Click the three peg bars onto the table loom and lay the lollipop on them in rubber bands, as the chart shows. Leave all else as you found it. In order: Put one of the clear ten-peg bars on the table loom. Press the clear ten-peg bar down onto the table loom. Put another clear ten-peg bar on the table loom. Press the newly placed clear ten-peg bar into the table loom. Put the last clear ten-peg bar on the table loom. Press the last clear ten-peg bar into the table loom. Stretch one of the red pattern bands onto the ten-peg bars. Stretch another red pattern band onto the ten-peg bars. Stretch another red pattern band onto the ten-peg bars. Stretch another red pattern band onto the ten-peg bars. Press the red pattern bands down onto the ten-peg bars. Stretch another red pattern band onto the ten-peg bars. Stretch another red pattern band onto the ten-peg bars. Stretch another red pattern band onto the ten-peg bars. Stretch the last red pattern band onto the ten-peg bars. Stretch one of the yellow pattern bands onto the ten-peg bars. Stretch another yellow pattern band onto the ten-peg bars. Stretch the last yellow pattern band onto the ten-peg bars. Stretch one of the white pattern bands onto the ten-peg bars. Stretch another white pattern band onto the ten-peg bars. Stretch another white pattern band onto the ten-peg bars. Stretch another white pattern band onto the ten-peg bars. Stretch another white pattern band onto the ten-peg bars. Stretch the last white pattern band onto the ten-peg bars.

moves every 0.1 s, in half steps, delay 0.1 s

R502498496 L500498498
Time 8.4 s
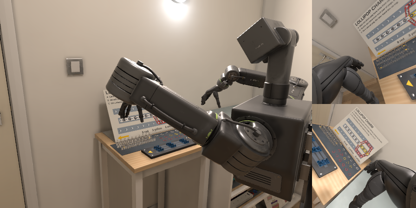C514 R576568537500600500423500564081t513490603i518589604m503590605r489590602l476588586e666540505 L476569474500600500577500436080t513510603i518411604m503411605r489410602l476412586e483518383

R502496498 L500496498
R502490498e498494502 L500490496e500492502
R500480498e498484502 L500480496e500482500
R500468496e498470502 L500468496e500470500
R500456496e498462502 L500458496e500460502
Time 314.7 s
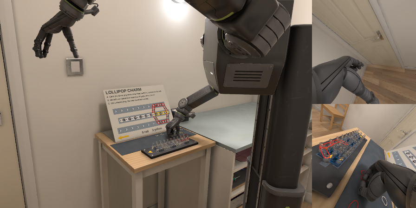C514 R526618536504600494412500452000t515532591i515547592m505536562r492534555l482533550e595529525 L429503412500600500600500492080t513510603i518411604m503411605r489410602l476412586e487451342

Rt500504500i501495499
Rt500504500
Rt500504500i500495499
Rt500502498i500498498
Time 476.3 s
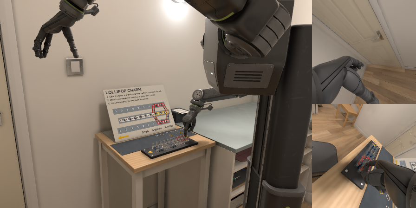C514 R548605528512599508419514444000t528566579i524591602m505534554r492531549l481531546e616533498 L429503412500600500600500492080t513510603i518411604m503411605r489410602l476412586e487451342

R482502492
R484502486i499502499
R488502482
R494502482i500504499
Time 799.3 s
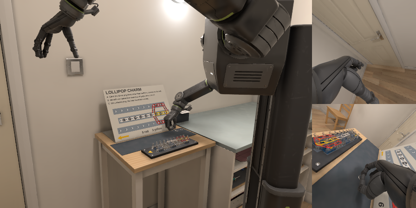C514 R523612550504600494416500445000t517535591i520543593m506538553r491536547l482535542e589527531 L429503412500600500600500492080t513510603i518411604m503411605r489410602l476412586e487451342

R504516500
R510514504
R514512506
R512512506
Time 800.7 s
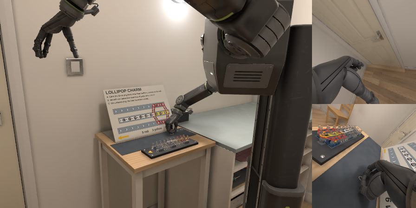C514 R525617551504600494416500446000t515534590i517544591m506537556r491535549l482534544e587531529 L429503412500600500600500492080t513510603i518411604m503411605r489410602l476412586e487451342

Rt500493501i498507501l500499502
Rl500500501
Rt500499500l500500501
hold
Rl500500501
hold
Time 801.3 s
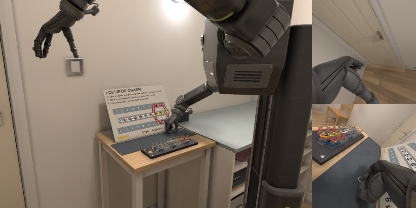C514 R525617551504600494416500446006t515526590i515553592m506537562r491533555l482533549e587531529 L429503412500600500600500492080t513510603i518411604m503411605r489410602l476412586e487451342

R502496498l501500501
hold
R502494498
R502490498l500500501
R502484498
R502476500
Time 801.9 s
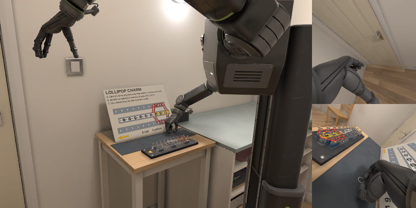C514 R525616551504600494416500446006t515526590i515553592m506537562r491533555l482533549e587530529 L429503412500600500600500492080t513510603i518411604m503411605r489410602l476412586e487451342

R506472502e510478510
R510472508e510478510
R512480510e506484508
R514490512
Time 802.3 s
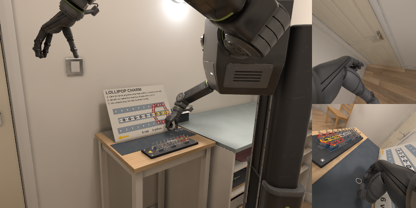C514 R525612552504600495416500446006t515526590i515553592m506537562r491533555l482533550e589527531 L429503412500600500600500492080t513510603i518411604m503411605r489410602l476412586e487451342

R510496508500502500500
hold
hold
hold
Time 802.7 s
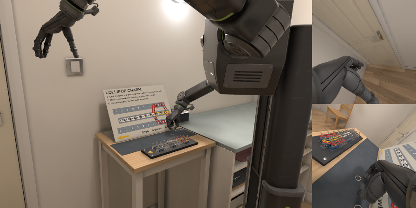C514 R527611554504600494416500446006t515526590i515553592m506537562r491533555l482533550e590526531 L429503412500600500600500492080t513510603i518411604m503411605r489410602l476412586e487451342

hold
R502498498
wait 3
R502498498500496500500t500502500i500498500
R500500496500492500500t500502499i500497498l500500499
R498502494500482500500t500501500i500498500l500499500
R496504492500474500500i500499500
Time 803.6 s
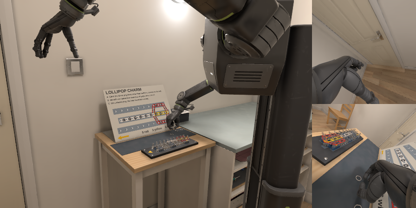C514 R527611553504600494417500445004t515527590i515551592m506537562r491533555l482533550e589526531 L429503412500600500600500492080t513510603i518411604m503411605r489410602l476412586e487451342

R494504492500468502500t500502499i500497499m500500499r500501499l501500499
R494504490500464500500t500503500i500498500m499500501r500501500l501500500
R496504492500466500500t500501499i500498499m499500500
R496504492500470500500t500500501i500500501m500500501r500500501l500500501
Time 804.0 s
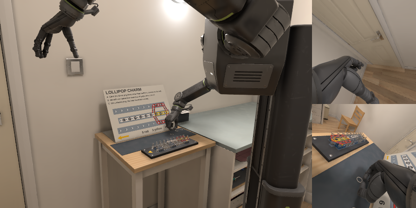C514 R526612552505600495429500430001t515529590i515549591m505536562r491534555l482533549e585527532 L429503412500600500600500492080t513510603i518411604m503411605r489410602l476412586e487451342

R498506494500476500500t500500501i500499500
R498508494500484500500t500503499i500496499m500500498r500500498l500500498
R500516496500490500500t500501500i500501500m500500501r501500500l501500500
R500522496i500501500m500500501r500500501l501500500
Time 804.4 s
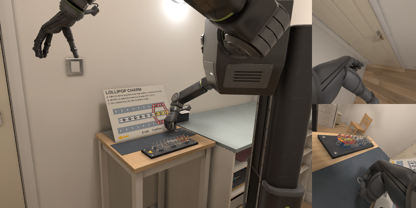C514 R525614551505600496439500421000t515530590i516547591m505536561r491534555l482533549e581529533 L429503412500600500600500492080t513510603i518411604m503411605r489410602l476412586e487451342

R500522498r500500501l500500501
R502518498
R502510498
R502504498
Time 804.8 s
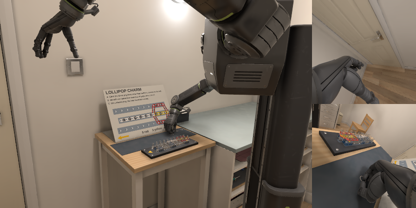C514 R525617551505600495440500420000t515530590i515549591m505536563r492534555l482533550e578531532 L429503412500600500600500492080t513510603i518411604m503411605r489410602l476412586e487451342

hold
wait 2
Rt500505500i500496500
hold
Ri501495500
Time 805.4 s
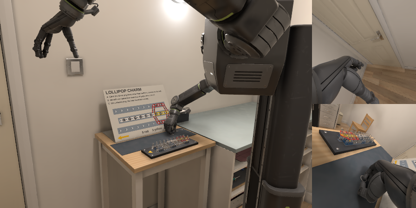C514 R525618551505600496440500420000t515531590i515548591m505536563r492534555l482533550e578532532 L429503412500600500600500492080t513510603i518411604m503411605r489410602l476412586e487451342

Rt500504500i501496500
Ri501496499
Rt500504500i500495499
Rt500504500
Rt500500499i500499500
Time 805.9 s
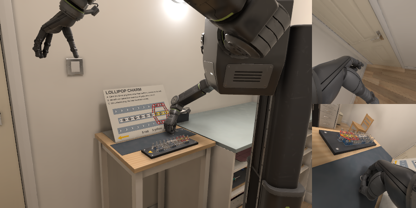C514 R525618551505600496440500420000t514535591i516544592m505536563r492534555l482533550e578532532 L429503412500600500600500492080t513510603i518411604m503411605r489410602l476412586e487451342

Rt501504498i501496498m500500499
Rt501506496i501494496m500500497r500500497l501500498
Rt501506497
R502496498m500500497
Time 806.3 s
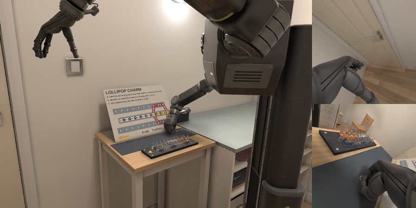C514 R525618551505600496440500420000t514535591i516544592m506536561r492534554l482533549e578532532 L429503412500600500600500492080t513510603i518411604m503411605r489410602l476412586e487451342

R502492498m500500497r500500498l500500498
R500486496r500500498l500500498
R498484494m500500497r500500498
R496484490r500500498l500500498
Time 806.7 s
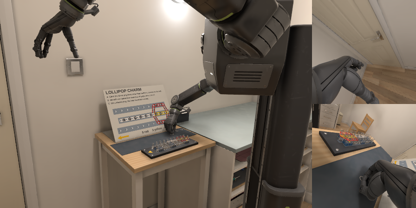C514 R525617551505600496440500420000t514535591i516543592m506537558r492534551l482533547e579531532 L429503412500600500600500492080t513510603i518411604m503411605r489410602l476412586e487451342

R494486488m500500497r500500498
R494490488r500501498l500501498
R494494488m500501498
R496498490
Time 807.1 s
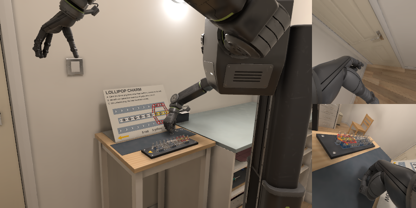C514 R524615550505600496440500420000t514535591i516543592m506537555r492534549l482533545e580530533 L429503412500600500600500492080t513510603i518411604m503411605r489410602l476412586e487451342

R498502492r500501499l500501499
R500504494
hold
hold
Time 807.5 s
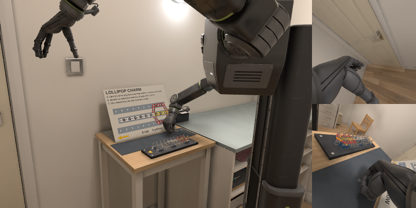C514 R523615549505600496440500420000t514535591i516543592m506538554r492535548l482535544e580530532 L429503412500600500600500492080t513510603i518411604m503411605r489410602l476412586e487451342

hold
Ri501495497
Rt501503498i501497498m500500502r500500501l500500501
Rt501499499i500501499m500500504r500500503l501499505
Rt501497499i500504499m500499504r500499506l500499504
Rt500496500i499504500m499500505r500499506l500499502
Rt500497500l500500501
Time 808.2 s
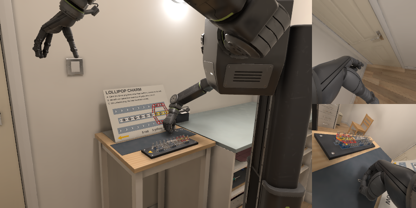C514 R523615549505600496440500420000t515534590i516545591m506537557r492535551l482534547e580530532 L429503412500600500600500492080t513510603i518411604m503411605r489410602l476412586e487451342

Rm500500502l500500501
Rm500500502
Rl500500501
Rl501499502
Rm500500501
Rm500500501l500500501
Ri500499500
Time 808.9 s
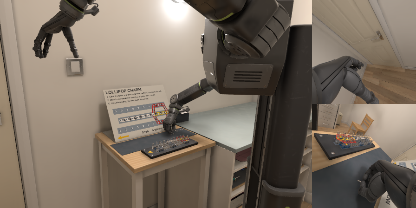C514 R523615549505600496440500420000t515531590i515548592m505537562r492534555l482533550e580530532 L429503412500600500600500492080t513510603i518411604m503411605r489410602l476412586e487451342

Rt500504500i501495499
hold
Rt500504500i501495499
Rt500504500i500496499
Rt500504500i500496499
Rt500505500i501495499
Rt500506499i501495498
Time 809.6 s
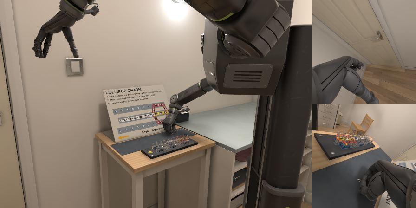C514 R523615549505600496440500420000t514535592i516544593m505537562r492534555l482533550e580530532 L429503412500600500600500492080t513510603i518411604m503411605r489410602l476412586e487451342

Rt501503498i501497498
Rt501506496i501494496m500500499r500500499l501500499
R500494498t501508494i501492494m500500497r500500497l501500498
R500488498e500488508
R502480498m500500497l500500498
R502474498m500500497r500500498l500500498
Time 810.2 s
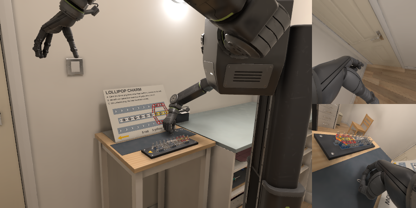C514 R523615549505600496440500420000t516535592i519543593m505537560r492534553l483533548e580530533 L429503412500600500600500492080t513510603i518411604m503411605r489410602l476412586e487451342

R502470498r500500498
R502470498m500500497r500500498l500500498
R502478498r500500498
R502486500m500500498r500500498l500501498
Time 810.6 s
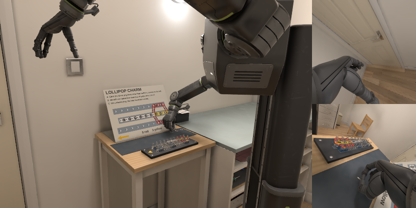C514 R523610549505600496440500420000t517535592i519543592m505537557r492534551l482533546e582526534 L429503412500600500600500492080t513510603i518411604m503411605r489410602l476412586e487451342

R502492500m500500498r500500498
Rm500500498l500501498
Rr499501498
Rm500501499l500501499
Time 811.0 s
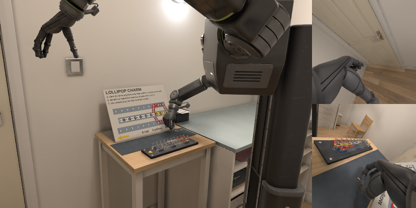C514 R523609549505600496440500420000t517535592i519543592m505537554r492534549l482534544e583525535 L429503412500600500600500492080t513510603i518411604m503411605r489410602l476412586e487451342

Rm500501499
Rr500501499
hold
Rr500501500
